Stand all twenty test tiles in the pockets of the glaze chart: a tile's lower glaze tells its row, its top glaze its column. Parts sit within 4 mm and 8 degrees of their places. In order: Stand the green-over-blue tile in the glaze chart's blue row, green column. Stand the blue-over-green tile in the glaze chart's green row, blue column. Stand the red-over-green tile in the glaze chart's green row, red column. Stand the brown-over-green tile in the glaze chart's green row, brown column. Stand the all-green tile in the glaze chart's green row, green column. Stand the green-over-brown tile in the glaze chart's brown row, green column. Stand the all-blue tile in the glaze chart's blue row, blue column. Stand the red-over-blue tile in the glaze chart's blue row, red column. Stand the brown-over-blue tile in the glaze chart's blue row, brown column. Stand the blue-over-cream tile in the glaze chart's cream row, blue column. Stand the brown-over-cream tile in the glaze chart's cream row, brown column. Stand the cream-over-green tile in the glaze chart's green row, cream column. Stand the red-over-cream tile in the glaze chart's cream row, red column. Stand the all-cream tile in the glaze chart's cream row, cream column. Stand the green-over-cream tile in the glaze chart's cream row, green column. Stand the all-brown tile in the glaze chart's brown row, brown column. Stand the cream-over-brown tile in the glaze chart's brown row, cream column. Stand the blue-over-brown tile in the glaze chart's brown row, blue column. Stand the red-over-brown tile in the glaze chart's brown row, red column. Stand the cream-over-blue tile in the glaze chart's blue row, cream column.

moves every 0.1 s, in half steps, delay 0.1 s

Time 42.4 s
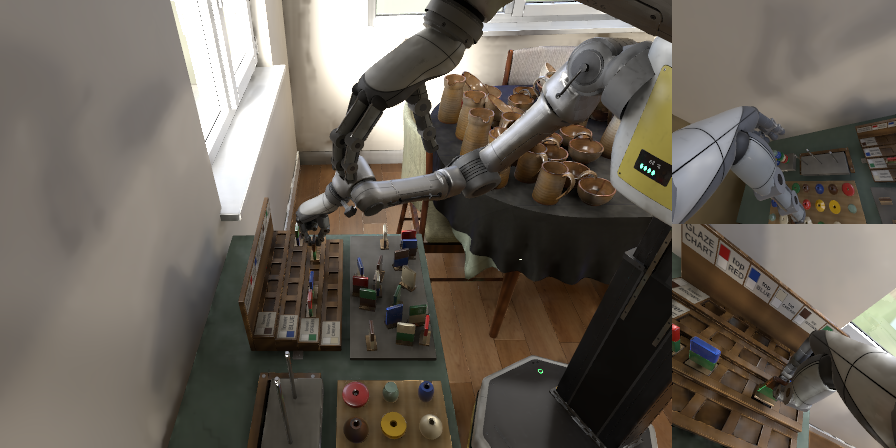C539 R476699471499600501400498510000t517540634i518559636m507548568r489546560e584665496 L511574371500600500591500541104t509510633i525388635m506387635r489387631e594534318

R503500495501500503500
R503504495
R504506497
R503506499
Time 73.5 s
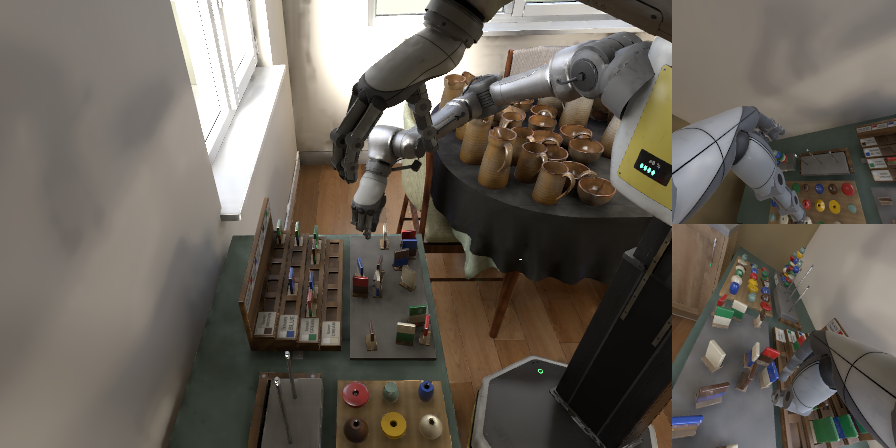C539 R516691471497600496457495410006t516534634i517566636m507547581r489544572e598633542 L511574371500600500591500541104t509510633i525388635m506387635r489387631e594535318

R598524554501440498500
R591522550501444498500
R579520543499452497500
R559514530499464497500
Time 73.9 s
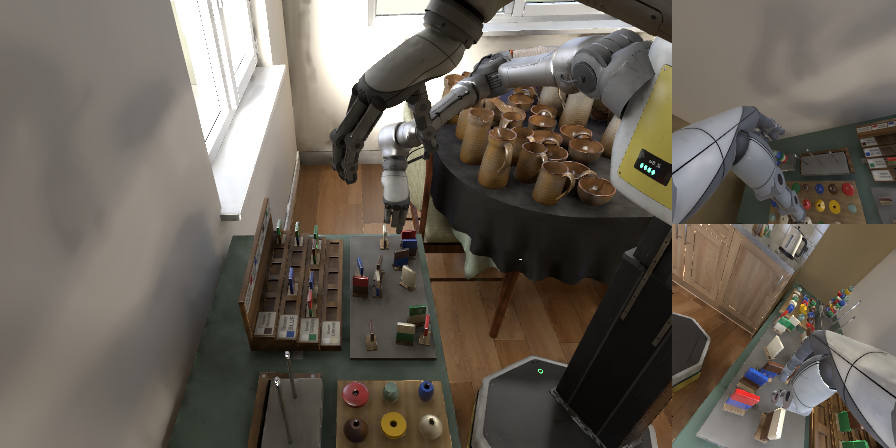C539 R535696482499600495497495400006t516534634i517566636m507547581r489544572e605621551 L511574371500600500591500541104t509510633i525388635m506387635r489387631e594535317

R537508520501476498500
R521504512501488498500
hold
hold
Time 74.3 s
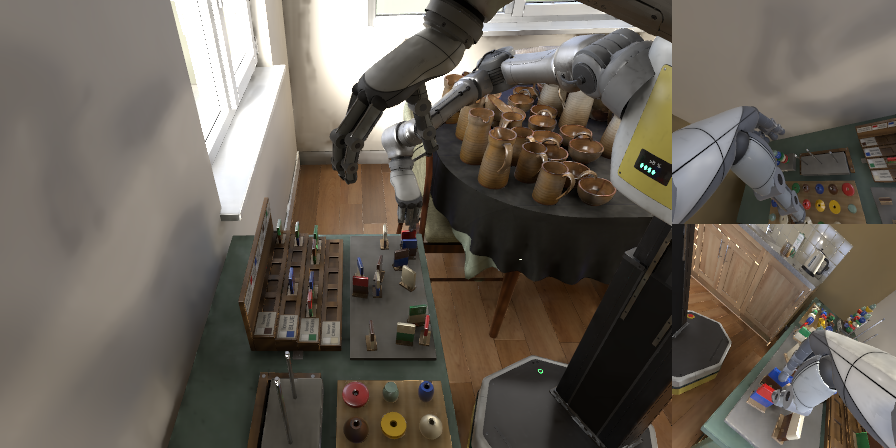C539 R541698486500600495512495401006t516534634i517566636m507547581r489544572e607619552 L511574371500600500591500541104t509510633i525388635m506387635r489387631e594535317

hold
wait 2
R503500499
hold
hold
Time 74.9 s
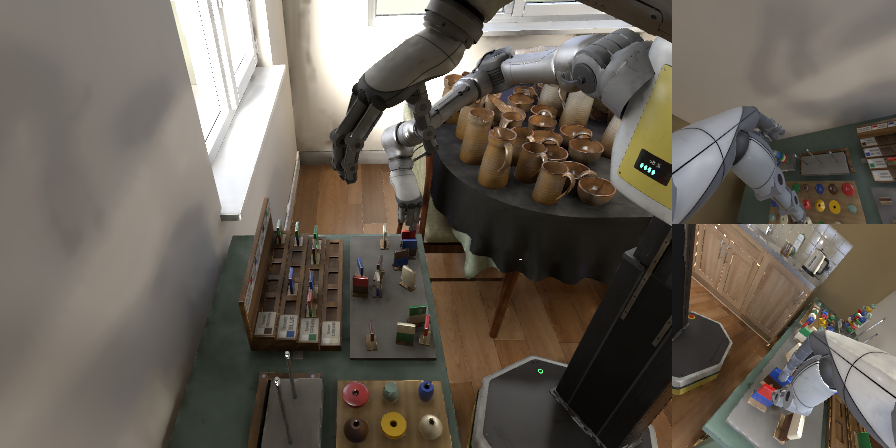C539 R541698486500600495512495401006t516534634i517566636m507547581r489544572e607619552 L511574371500600500591500541104t509510633i525388635m506387635r489387631e594535318

hold
R503506499
R503516499t500502500i500498500
R503524499t501505500i500495500
R503526499t501505500i500495500
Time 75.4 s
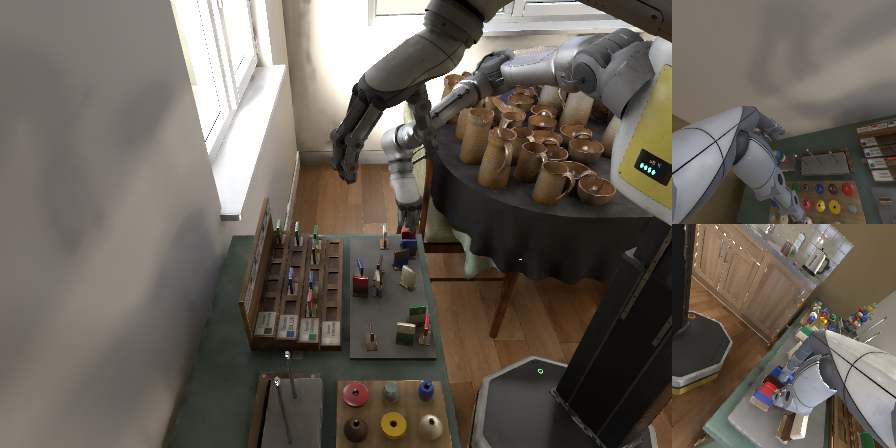C539 R541701486500600495512495401005t516535634i517565636m507547581r489544572e607620552 L511574371500600500591500541104t509510633i525388635m506387635r489387631e594535317

R503522499t501505500i501494500
R501514498502500501500t501504500i501494500
R503508499t500501500i500497500
R503506499t501506498i501493497m500500498r500500499
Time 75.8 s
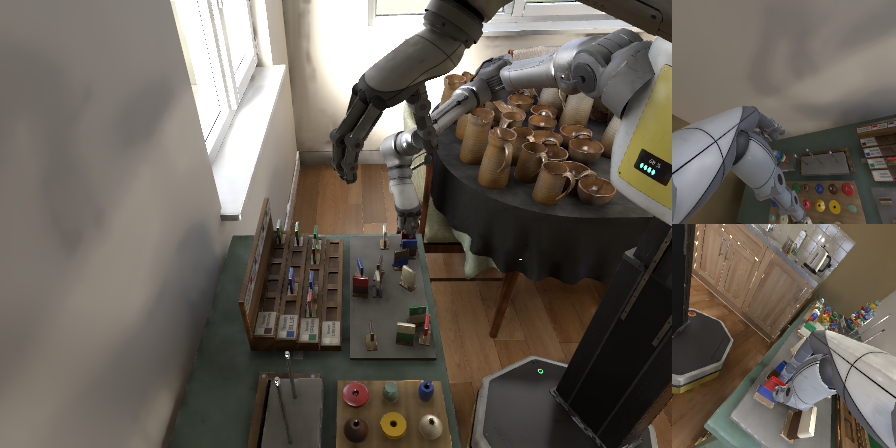C539 R541705485500600496512496401000t517539635i517561637m507547581r489544572e606624550 L511574371500600500591500541104t509510633i525388635m506387635r489387631e594535318

Rt501512496i502488495m500500496r500500497
Rt502515495i503486494
Rt501514495m500500497r500500497
Rt501515495i502485494m500500497r500500497
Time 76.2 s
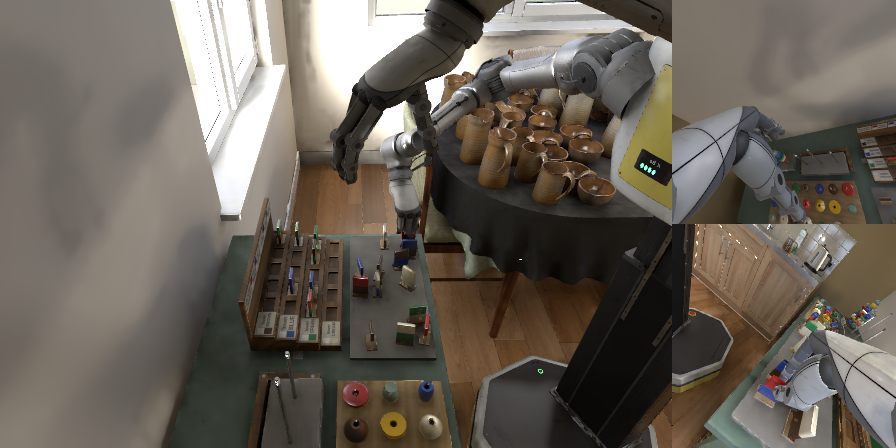C539 R541706485500600496512496401000t517540634i518559636m507547577r489544569e606624550 L511574371500600500591500541104t509510633i525388635m506387635r489387631e594535318

R503498499500502500500t502514495m500500497r500500497
R503486499500504500500t501514495m500500497r500500497
R503470499500508500500t502514495m500500497r500501497
R501440498500516500500t502515495m500500497r500501497
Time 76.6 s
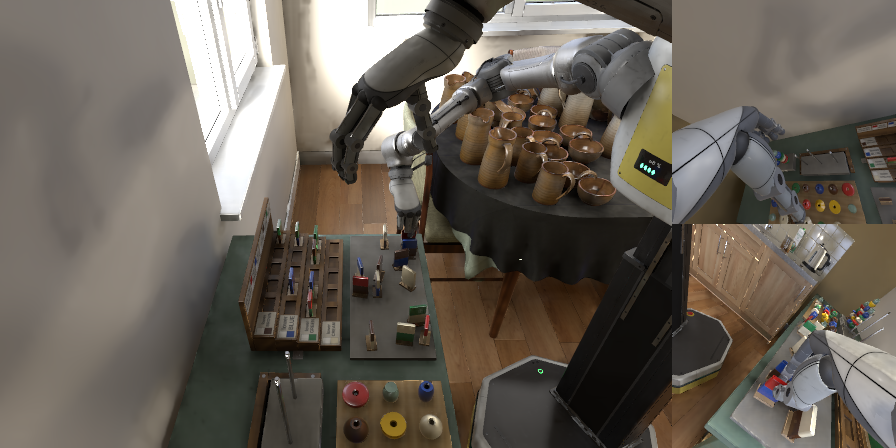C539 R541704486500600496509496401000t517540634i517559635m507547573r489544565e607624550 L511574371500600500591500541104t509510633i525388635m506387635r489387631e594535318

R495416493500524500500t502515495m500500497r500501497
R475410477500536500500t502515495m500500497r500501497
R453420460499544502500t502515495m500501497
R431442445499548502500t502515495r500501499
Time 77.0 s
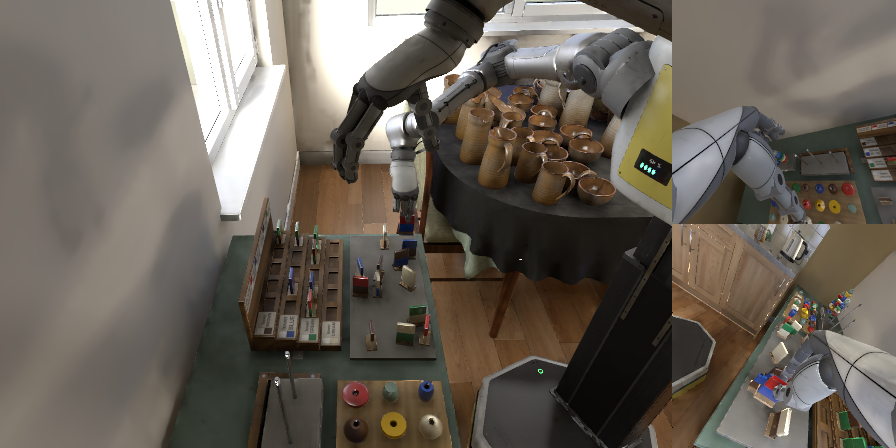C539 R537688483500600496488496401000t517540634i517559635m507548570r489545561e609615554 L511574371500600500591500541104t509510633i525388635m506387635r489387631e594535317

R418464436500548500500t502515495r500501499
R411480431500546500500t502515495e445566458
R412488429499546502500t502515495
R412490429499546502500t502515495
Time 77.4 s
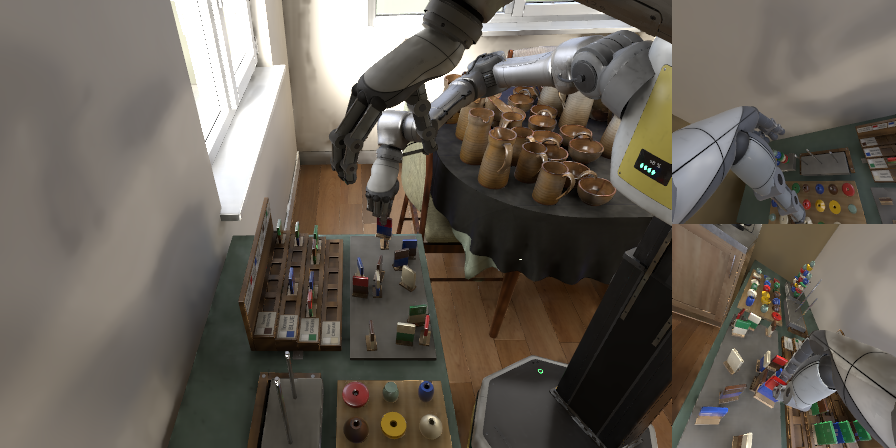C539 R520682470499600497456497410000t517540634i517559635m507549568r489546560e600621550 L510574371500600500591500541104t509510633i525388635m506387635r489387631e594535318

R414490430501546503500t502515495
R412490429501546503500t502515495
R412490429501546503500t502515495
R410490428501544503500t502515495
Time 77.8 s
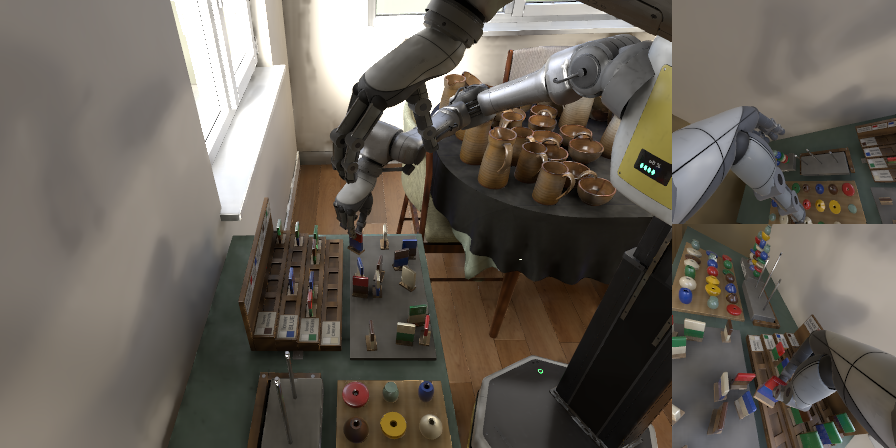C539 R501680455498600497429497430000t517540634i517559635m507549568r489546560e587637535 L511574371500600500591500541104t509510633i525388635m506387635r489387631e594534318

R412490429501544503500t502515495
R413490427501546503500t502515495
R413492427501546503500t502515495
R413498427502546501500t502515495
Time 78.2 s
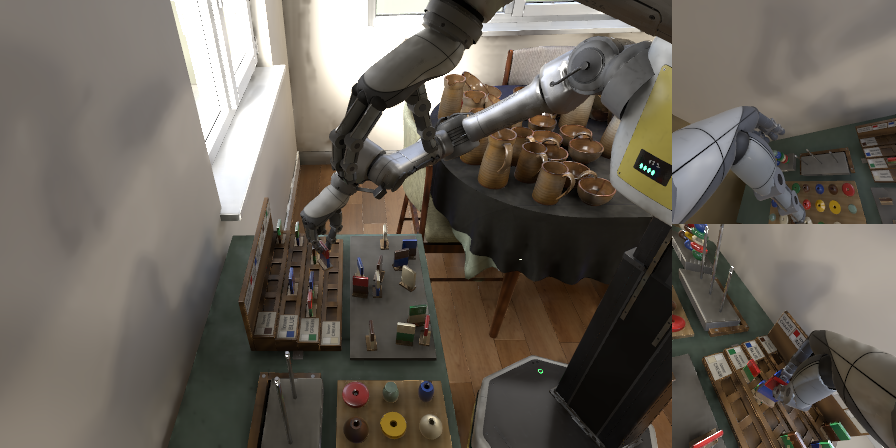C539 R482678441497600497410496457000t517540634i517559635m507549568r489546560e572648513 L511574371500600500591500541104t509510633i525388635m506387635r489387631e594534318

R416510431504548502500t501515495
R431538440503546504500t501515495
R449562453501542503500t501515495
R473568474501530503500t501515495
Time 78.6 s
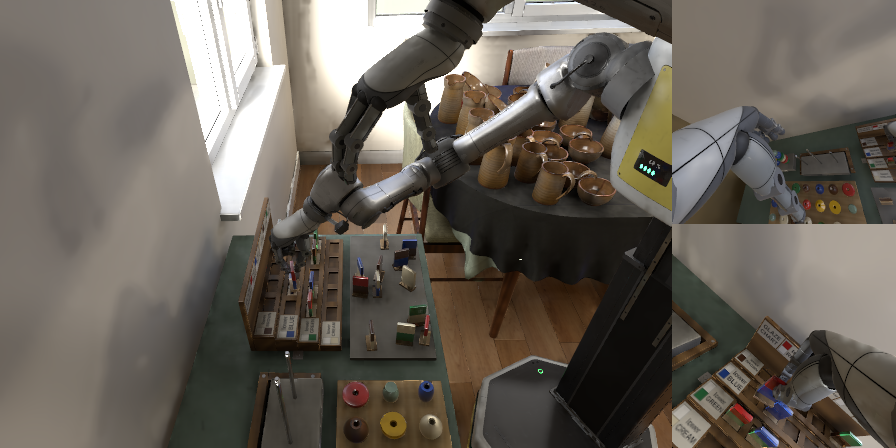C539 R465684428497600499401497489000t517540634i517559635m507549568r489546560e561651488 L510574371500600500591500541104t509510633i525388635m506387635r489387631e594534318

R492556489504518502500t501515495
R503542499502510501500t501515495
R504524500t501515495
R505510498501502503500t501515495
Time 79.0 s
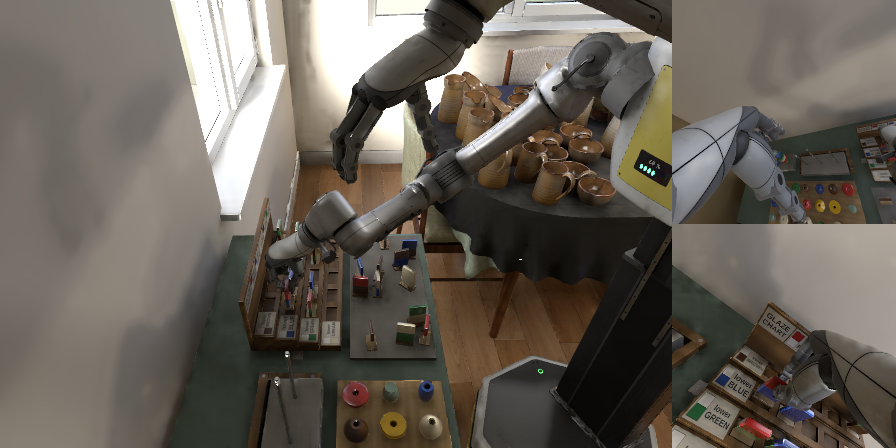C539 R462694426497600500400497502000t517540634i517559635m507549568r489546560e561655478 L511574371500600500591500541104t509510633i525388635m506387635r489387631e594534318

R504502497t501515495
Rt501515495
Rt501515495
Rt501515495
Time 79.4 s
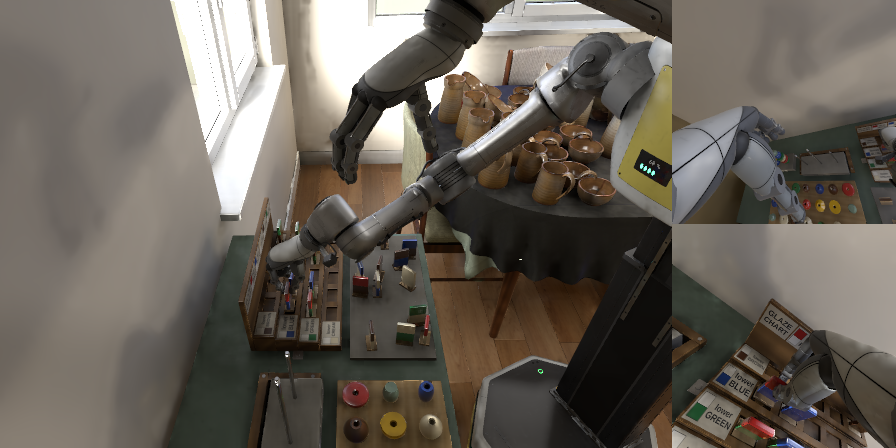C539 R462695426496600500400496502000t517540634i517559635m507549568r489546560e562655477 L511574371500600500591500541104t509510633i525388635m506387635r489387631e594534318

R504500500500502500500t501515495
R504504500t501515495
R503506499t501515495
R503506499t501515495
R503506499t501515495
